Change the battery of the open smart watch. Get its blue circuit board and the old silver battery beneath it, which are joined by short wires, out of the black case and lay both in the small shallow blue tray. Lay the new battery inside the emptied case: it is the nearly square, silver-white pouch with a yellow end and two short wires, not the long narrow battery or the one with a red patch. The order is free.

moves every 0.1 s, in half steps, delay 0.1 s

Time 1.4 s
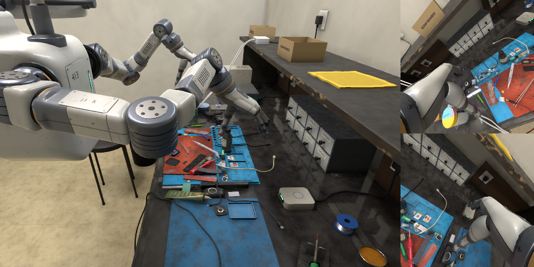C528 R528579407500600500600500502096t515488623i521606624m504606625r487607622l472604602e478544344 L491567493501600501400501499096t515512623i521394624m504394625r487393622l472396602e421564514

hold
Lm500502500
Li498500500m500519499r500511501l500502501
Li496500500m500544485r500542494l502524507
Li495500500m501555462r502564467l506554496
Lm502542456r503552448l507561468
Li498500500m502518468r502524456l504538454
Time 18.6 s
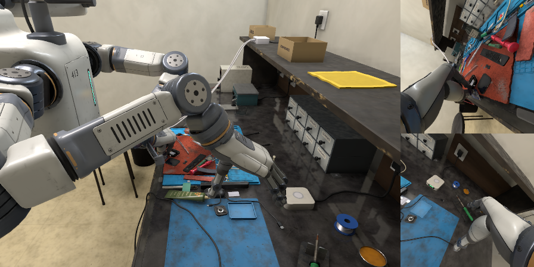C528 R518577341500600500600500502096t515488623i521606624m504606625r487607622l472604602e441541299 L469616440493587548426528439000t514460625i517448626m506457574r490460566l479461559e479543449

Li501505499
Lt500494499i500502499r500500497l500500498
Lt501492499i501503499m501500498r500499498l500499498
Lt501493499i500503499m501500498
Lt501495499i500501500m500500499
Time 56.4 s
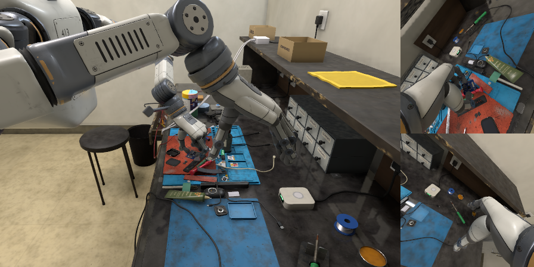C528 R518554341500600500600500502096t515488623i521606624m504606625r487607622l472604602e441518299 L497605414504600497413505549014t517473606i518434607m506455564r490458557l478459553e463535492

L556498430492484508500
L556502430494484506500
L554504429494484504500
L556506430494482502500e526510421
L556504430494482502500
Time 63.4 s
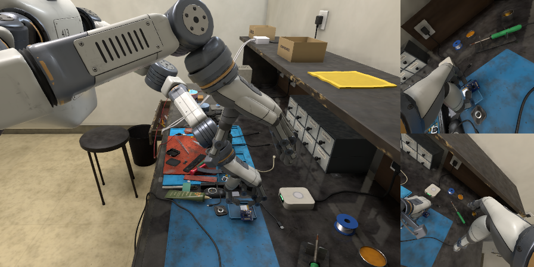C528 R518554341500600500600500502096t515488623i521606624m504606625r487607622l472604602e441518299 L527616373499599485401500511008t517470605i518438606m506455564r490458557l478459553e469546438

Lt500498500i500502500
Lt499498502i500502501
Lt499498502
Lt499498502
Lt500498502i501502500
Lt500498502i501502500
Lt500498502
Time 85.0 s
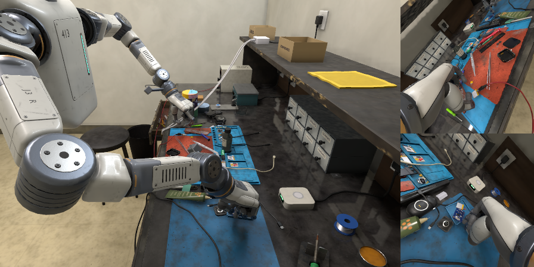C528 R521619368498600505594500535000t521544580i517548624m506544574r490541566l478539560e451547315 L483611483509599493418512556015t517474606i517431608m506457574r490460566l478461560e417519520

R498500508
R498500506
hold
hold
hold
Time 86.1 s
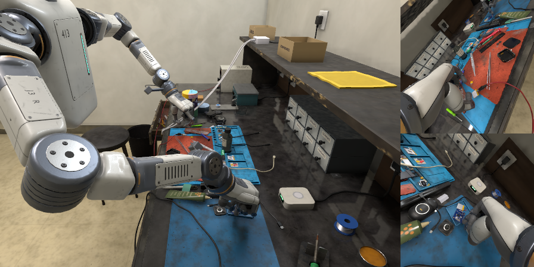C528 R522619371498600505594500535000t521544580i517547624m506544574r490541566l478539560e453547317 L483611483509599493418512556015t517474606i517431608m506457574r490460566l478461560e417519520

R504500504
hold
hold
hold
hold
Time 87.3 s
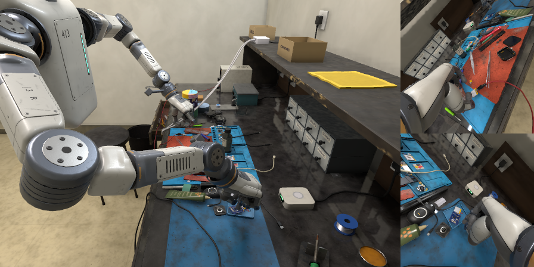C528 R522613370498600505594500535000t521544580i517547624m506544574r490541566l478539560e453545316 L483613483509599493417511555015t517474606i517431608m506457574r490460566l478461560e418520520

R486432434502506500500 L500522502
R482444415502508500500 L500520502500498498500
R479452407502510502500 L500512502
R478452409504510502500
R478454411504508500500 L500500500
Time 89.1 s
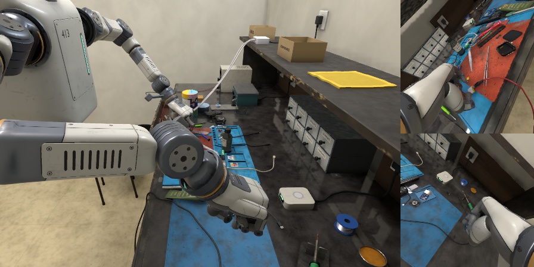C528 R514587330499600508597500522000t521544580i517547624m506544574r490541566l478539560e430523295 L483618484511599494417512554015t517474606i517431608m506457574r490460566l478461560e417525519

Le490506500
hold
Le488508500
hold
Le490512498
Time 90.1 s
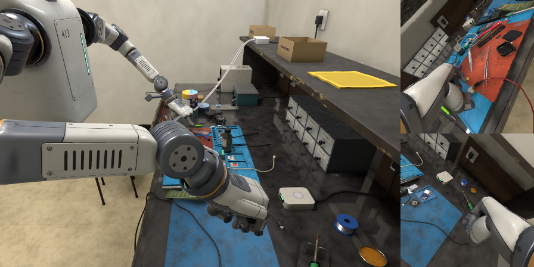C528 R514587330499600508597500522000t521544580i517547624m506544574r490541566l478539560e430523295 L483618484510599494417512554015t517474606i517431608m506457574r490460566l478461560e411530518

Le472532489
L500500500e466540485
Le463546481
L502498498e463554473
L502500498e461562463
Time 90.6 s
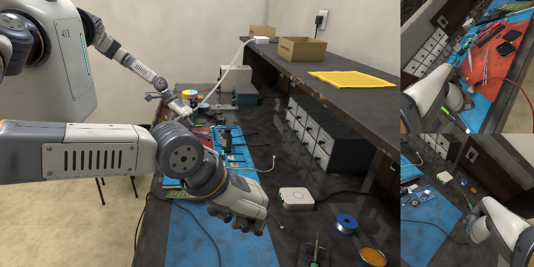C528 R514587330499600508597500522000t521544580i517547624m506544574r490541566l478539560e430523295 L483618484510599494417512554015t517474606i517431608m506457574r490460566l478461560e402542514

Le465568455
Le475552463
hold
hold
hold
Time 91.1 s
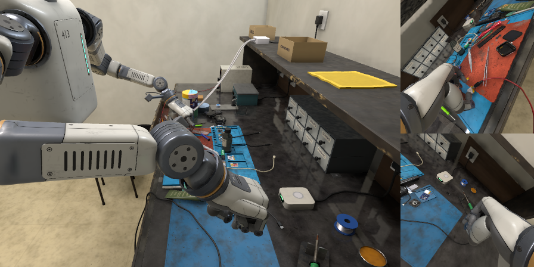C528 R514587330499600508597500522000t521544580i517547624m506544574r490541566l478539560e430523295 L483618484510599494417512554015t517474606i517431608m506457574r490460566l478461560e396552507

L500500500498500500500
L500504500
L502510500
L502512500
L500510502
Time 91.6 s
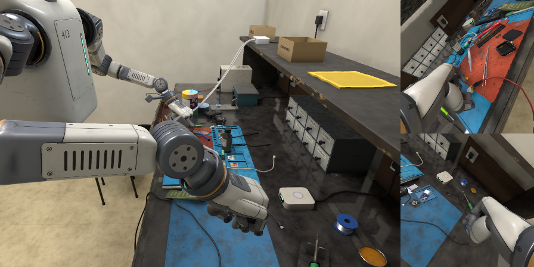C528 R514587330499600508597500522000t521544580i517547624m506544574r490541566l478539560e430523295 L483619484510599493417512554015t517474606i517431608m506457574r490460566l478461560e397553506

L500510500
L500512500
L500512500
L500512500
L500512500
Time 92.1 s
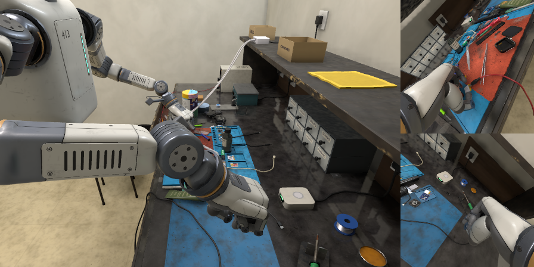C528 R514587330499600508597500522000t521544580i517547624m506544574r490541566l478539560e430523295 L483623484510599493417512554015t517474606i517431608m506457574r490460566l478461560e397554505

L500512500
L500500500
hold
hold
hold
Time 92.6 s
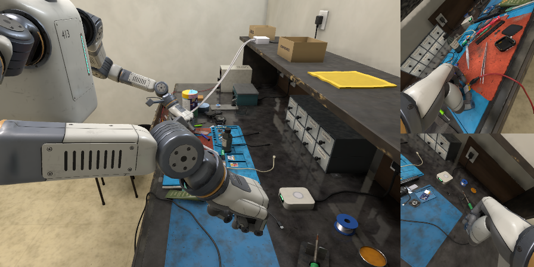C528 R514587330499600508597500522000t521544580i517547624m506544574r490541566l478539560e430523295 L483623484510599493417513554015t517474606i517432607m506457574r490460566l478461560e397555505

hold
hold
hold
hold
Lt501495501i501505501
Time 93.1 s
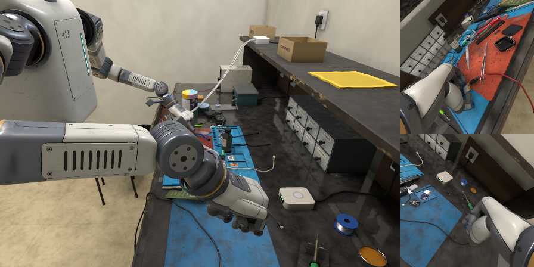C528 R514587330499600508597500522000t521544580i517547624m506544574r490541566l478539560e430523295 L483623484510599493417513554015t517474606i517432607m506457574r490460566l478461560e397555505

hold
Li500505500
Lt500498500i500505500
Li500505500
Lt500502499i500501500
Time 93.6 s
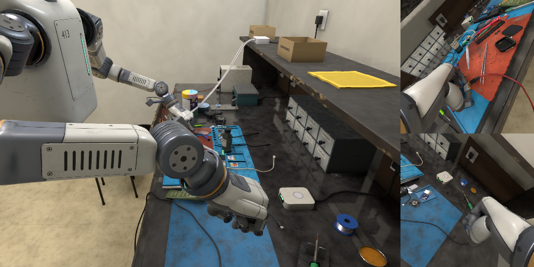C528 R514587330499600508597500522000t521544580i517547624m506544574r490541566l478539560e430523295 L483623484511599493417513554008t517470607i518437608m506457574r490460566l478461560e397555505

Lt500500499i500501499m500500499r500500499l501500499
Lt500498498i500502498m500500497r500500497l501500497
hold
Lt501497499i501504499m500500497r500500497
Lm500500497r500500497l500500498
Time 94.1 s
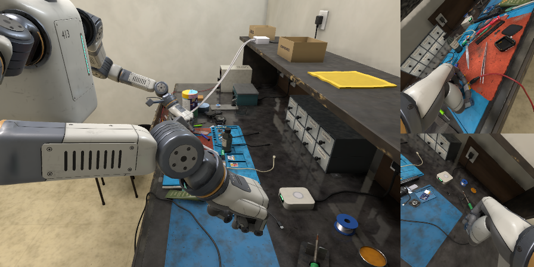C528 R514587330499600508597500522000t521544580i517547624m506544574r490541566l478539560e430523295 L483623484510599493417512554007t517469606i518438607m506457571r490460563l479461557e397555505

L500502500t500498499m500500497l500500498
Li500504499m500500497r500500497l500500498
Lm500500497l500499498
hold
Lm500499498r500499498l500499498
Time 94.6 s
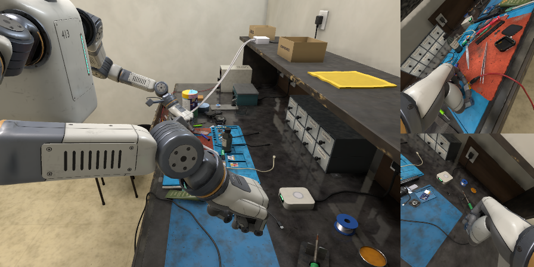C528 R514587330499600508597500522000t521544580i517547624m506544574r490541566l478539560e430523295 L483623484511599493417513554007t518469606i518438607m506456566r490460560l478460554e397555505

hold
hold
Lm500500499r500498499l500499499
hold
hold
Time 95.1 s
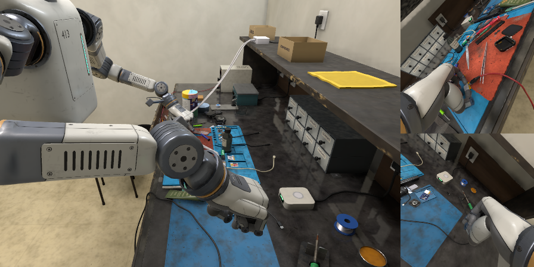C528 R514587330499600508597500522000t521544580i517547624m506544574r490541566l478539560e430523295 L483623484511599493417513554007t518469606i518438607m506456565r490459558l478459552e397555505

hold
L504496506
L508490510
L512488514
L510490516
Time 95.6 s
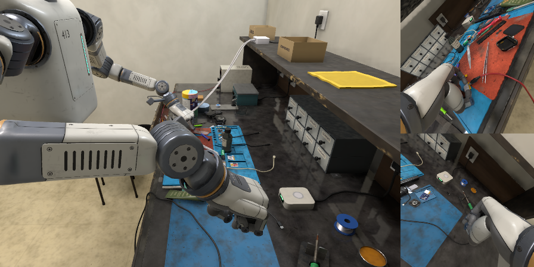C528 R514587330499600508597500522000t521544580i517547624m506544574r490541566l478539560e430523295 L484622486510599493417512554007t518469606i518438608m506456564r490458557l478458552e398554506

L510488514
L508486512
L504490506
hold
hold
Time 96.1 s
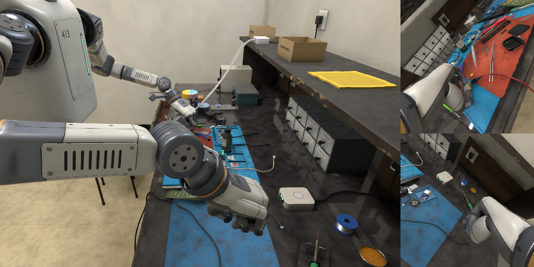C528 R514587330499600508597500522000t521544580i517547624m506544574r490541566l478539560e430523295 L486619488510599493417513554007t518469606i518438608m506456564r490458557l478458552e399553507

Ri500501500
Rt500500508i499509502
Rt498491529i497528504
Rt496467543i498546502
Rt495449534i498546498l501500500
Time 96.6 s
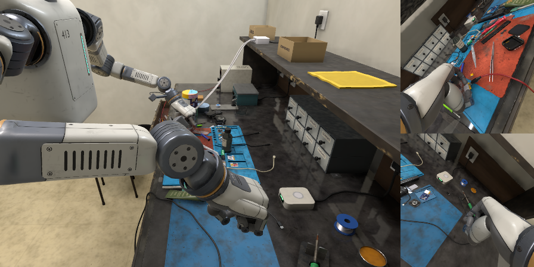C528 R514587330499600508597500522007t519536608i515574629m506544574r490541566l478539560e430523295 L486619488510599493417512554007t518469606i518438608m506456564r490458557l478458552e399553507

Rt496455515i500532495
Rt498472500
Rt499488498
hold
hold
R500500502t500502501i500498501
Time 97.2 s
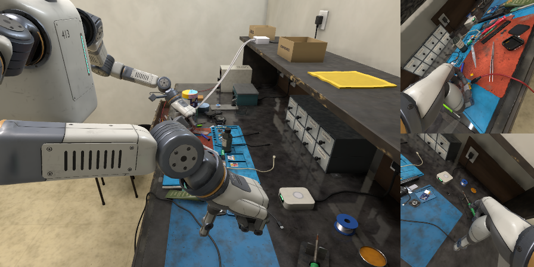C528 R514587330499600508597500522072t515488623i515605624m506544574r490541566l479539560e430523295 L486619488510599493417513554007t518469606i518438608m506456564r490458557l478458552e399553507

R498500514502506504500t500511502i500482502 Lt499498499i501505498
R495500530506510510500t500511501
R493500550510516516500t500513500
R490502566511522520500t500508500i500491499
R490504570511524522500i500490500
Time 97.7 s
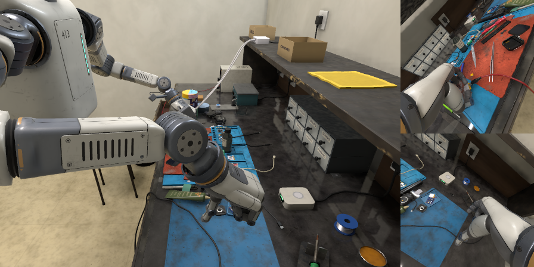C528 R512587341489598515599509511046t515503626i515586625m506544574r490541566l479539560e434525297 L486619488510599493417513554007t517469606i518438608m506456564r490458557l478458552e399553507

R490504570513524522500t500504499i500489500
R488502572513526524500t500509499i500488500
R488502572513526524500t500511500i500488500 L500498500
R488502572513524522500t500510500i500494500 L500492500498504500500
R488504572513524522500t500510500i500495500 L500484498498508498500
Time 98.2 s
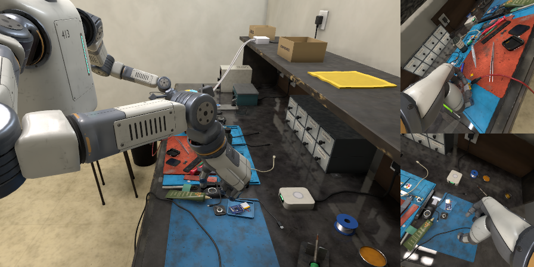C528 R508587359475592529595529492029t515513624i515570626m506544574r490541566l479539560e443530302 L486619488510599493417513554007t517469606i518438608m506456564r490458557l478458552e399553507

R488504574513524524500t500510500i500498500 L500480496498510496500
R488504570511524524500t500503500 L500482492496512496500
R488504570511526522500t501508498i502489497m500500499r500500499l500500499 L498484490496514496500
R488504572513526522500t500504500i500499500m500500501r500499500l501500500 L498488490496514496500
R486504572513526524500t501508499i501493499m500500499r500500499l500500499 L498492488496514496500
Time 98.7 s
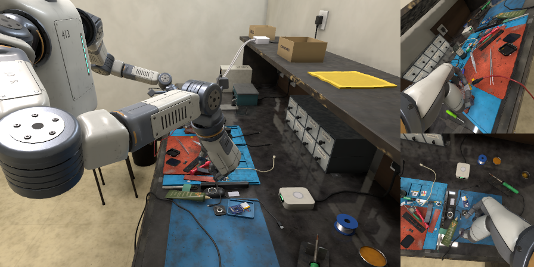C528 R504588381464580548581552474013t515525624i516562624m506543574r490540566l479539559e455536312 L485614486513598488425517563007t517469607i518438608m506456564r490458557l478458552e399552507

R486504572513524524500t501515497i501489497m500500497r500500497l501500498 L498494488496514498500
R486504572513524522500t500500501i499504500m500500501r500500501l500500501 L498494488498512498500
R486504572513526522500t499496501m500500502r500500501l500500501 L496494486498512496500
R486504570513524522500m500500502r500500502 L496492486496514496500
R486504570513524524500 L498492488496514498500
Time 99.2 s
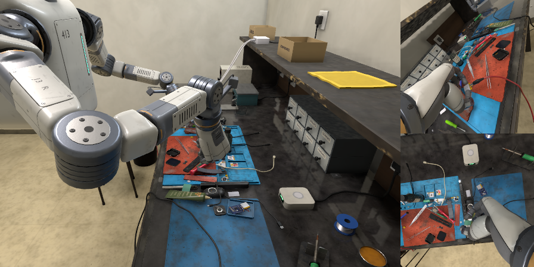C528 R500588401462565566560572465012t515527624i515566625m506544575r490540566l478539560e462542323 L485612482514598484434521572007t517469607i518438608m506456564r490458557l478458552e400553507

R486504572513526524500 L498494488496512498500
R486504572511526522500 L498494488496512498500
R484504572511524522500 L498496492498508498500
R484504572513524522500
R486504572513526522500
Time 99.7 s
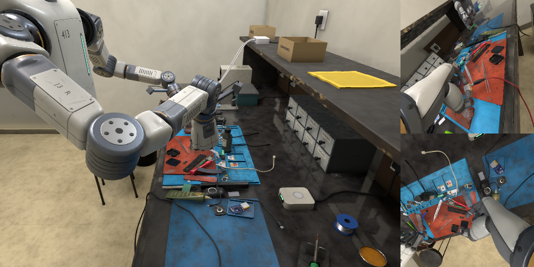C528 R496589421466548581534586463014t515526624i515567625m506544574r490540566l478539560e466548335 L484611479514597481440524577007t517469607i518438608m506456564r490458557l478458552e402554507

R486504572513526522500
R482506572513524524500
R478510573511522522500
R468526579508516514500
R456540583504508506500
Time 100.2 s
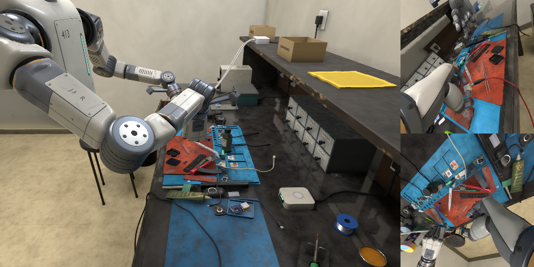C528 R491591442477533591509594468014t515526624i515567625m506544574r490540566l478539560e466555347 L484611479514597481440524577007t517469607i518438608m506456564r490458557l478458552e402554507

R450546583
R454546577
R464536563
R477524549
R487516538
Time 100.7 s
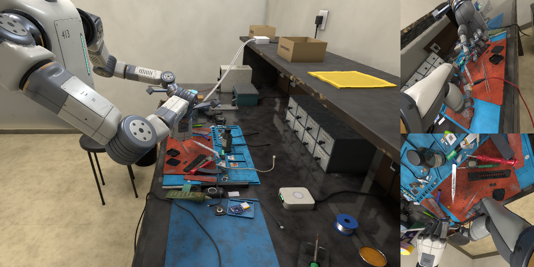C528 R480601461477533592508595468014t515526624i515567625m506544574r490540566l478539560e463560362 L484611479514597481440524577007t517469607i518438608m506456564r490458557l478458552e402554507

R493512528
R498506514
R500502504
hold
hold
R496506504502496496500
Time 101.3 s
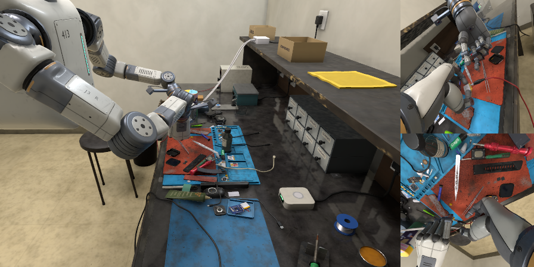C528 R479603465477533592508595468014t515526624i515567625m506544574r490540566l478539560e462560366 L484611480514597481440524577007t517469607i518438608m506456564r490458557l478458552e402554507

R494514508502490490500
R494518512502488488500
R496518512502488490500
R494518512502488490500
R494514514502492492500e502496512
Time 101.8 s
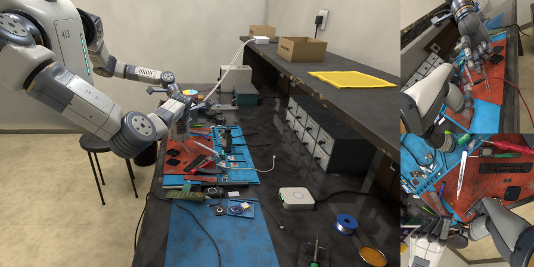C528 R477607467471533590518594472014t515526624i515567625m506544574r490540566l478539560e461561369 L484611479514597481440524576007t517469607i518438608m506456564r490458557l478458552e402554507

R494510518502496496500e506492514
R494508518e506490516
R493508520e504492518
R496506518e504492518
R496504510
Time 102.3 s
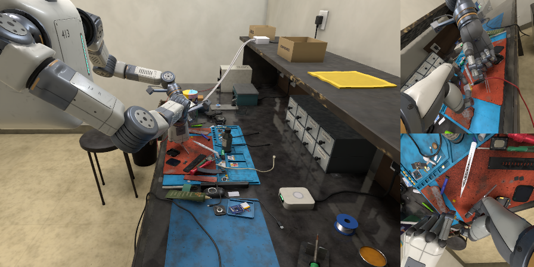C528 R475610472470533590522594473014t515526624i515567625m506544574r490540566l478539560e462559373 L484611479514597481440524576007t517469607i518438608m506456564r490458557l478458552e402554507

R498500504
hold
hold
Rt500505500i500497500
R500498500
R500496500t500505500i500496500
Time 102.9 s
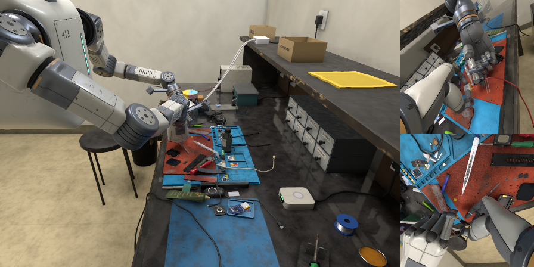C528 R475610473470533590522594473010t515530624i515565625m506543574r490540566l478539560e462558374 L484611480514597481440524577007t517469607i518438608m506456564r490458557l478458552e402554507

Rt500504500i500496500
Rt500504500
Rt500504500i500496500
Rt500504500i500496500
Rt500504500i500496500
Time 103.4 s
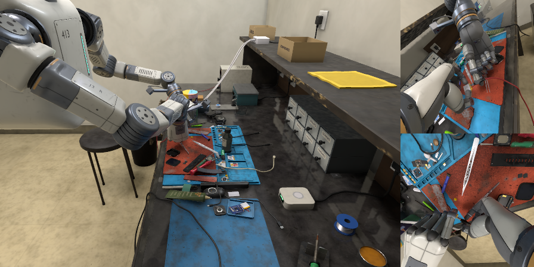C528 R475609473470533590522594473002t515535624i516560625m506543574r490540566l478539560e462558373 L484611480514597481440524577007t517469607i518438608m506456564r490458557l478458552e402554507

Rt500502500i501496500
Rt500503499i500497499
Rt501508497i501493497m500500498r500500498l501500498
Rt501513495i502489495m500500497r500500497
Rt502515494i503486494m500500497l501500497
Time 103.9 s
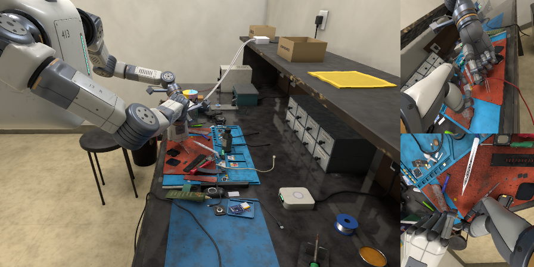C528 R475609473470533590522594473000t515537624i516558625m506544573r490540564l479539558e462558373 L484611479514597481440524576007t517469607i518438608m506456564r490458557l478458552e402554507

Rt502523490i504478490m500500497r500500497
Rt503526488i504474488m500500497r500500497l501500497
Ri504474488m500500497
Rm500500497r500500497l501501498
Rt504525488m500500497l500500498
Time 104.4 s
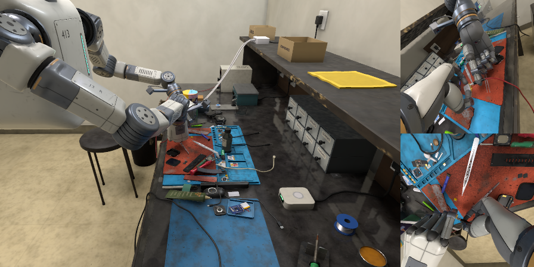C528 R475609473470533590522594473000t514539623i517557625m506544568r490540561l479539555e462558373 L484611479514597481440524576007t517469607i518438608m506456564r490458557l478458552e402554507

Rm500500497r500501497l500500498
hold
Rt505525488m500500497r500501498l500501498 Lt501498499
hold
R496500500
R494500498m500501499r499501499l500501499
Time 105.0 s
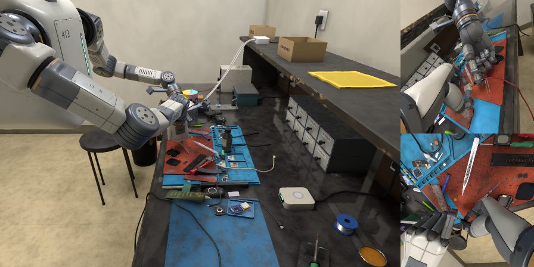C528 R475609473470533590522594473000t515539623i516557625m506544564r490541557l479540552e462558373 L484611480514597481440524577007t518469607i518439608m506456564r490458557l478458552e402554507

R492502496
R494502496
Rr500502499l500501500
R498500500
hold
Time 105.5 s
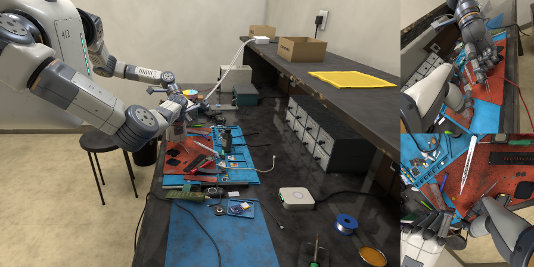C528 R474610472470533590522594473000t515539623i516557625m506545563r490543556l478542551e462559372 L484611480514597481440524577007t518469607i518439608m506456564r490458557l478458552e402554507

hold
R498500498
R494502496
R492502494
R492502494
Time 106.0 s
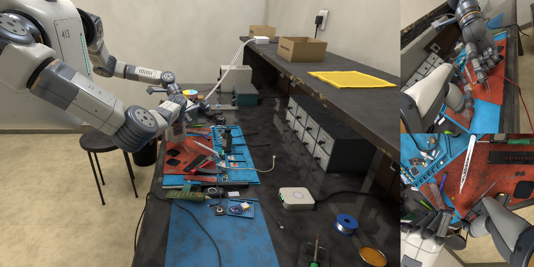C528 R473610472470533590522594473000t515539623i516557625m506545563r490543556l478542551e462559372 L484611480514597481440524577007t518469607i518439608m506456564r490458557l478458552e402554507

R494502494
R494502494
hold
hold
hold
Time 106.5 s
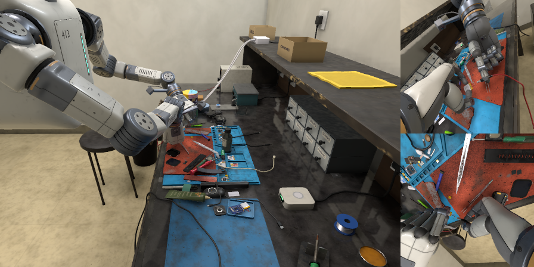C528 R471610470470533590522594473000t515539623i516557625m506545563r490543556l478542551e462560370 L484611479514597481440524576007t518469607i518439608m506456564r490458557l478458552e402554507

L508494508502492502500
L517486518506482504500
L519484523506478504500
L517484518506478504500
Re512486500 L510490510
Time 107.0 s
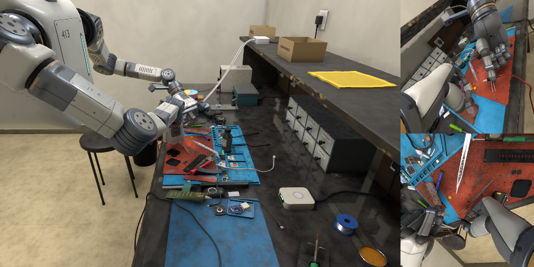C528 R471610470470533590522594473000t515539623i516557625m506545563r490543556l478542551e462560370 L488608483514598486430520569007t518469607i518439608m506456564r490458557l478458552e402551509

Re524474501
R500500500e526468501 L500502502500498500500
Re526468503 L500500500
R506500502496496504500 L502496502500494502500
R514502506490492508500 L506490508502484504500
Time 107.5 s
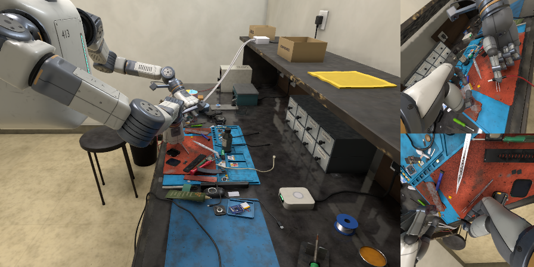C528 R471610470469533589522594473000t515539623i516557625m506545563r490543556l478542551e468553371 L489607484514598488427518566007t518469607i518439608m506456564r490458557l478458552e402550509

R518502510488490510500 L508486512504478504500
R520502511486488512500 L506486512504476504500e496474514
R520506509486488512500 L506488512504476504500
R518508510490492508500t505525489i505474487 L508488512504478504500
R512512508494496506500 L506490508502484502500
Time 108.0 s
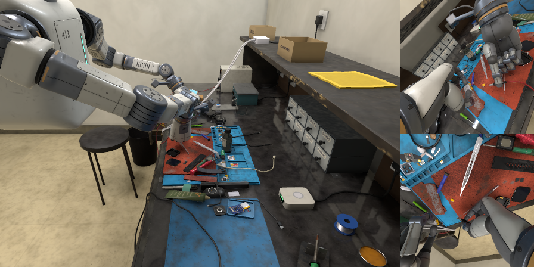C528 R476612473458540581516592464000t515539623i516557625m506545563r490543556l478542551e466549384 L490604488512599493414513550007t518469607i518439608m506456564r490458557l478458552e401545512

R508512504 L502494502500492502500
R504508502 L500500500
R502504500
Lt499497498
hold
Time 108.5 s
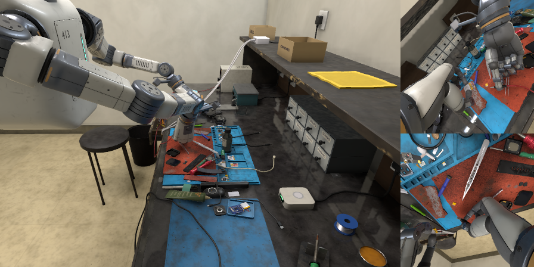C528 R477614474456540580514591462000t516539623i517557625m506545563r490543556l478542551e465549387 L491603488511599494412512545007t518469607i518439608m506456564r490458557l478458552e401544512

Rt504524489i504475488
R500500502t502512496i502488495
R500498502t500499500i500501500
Rt500498500i499502500
R500498500t500496500i500503500
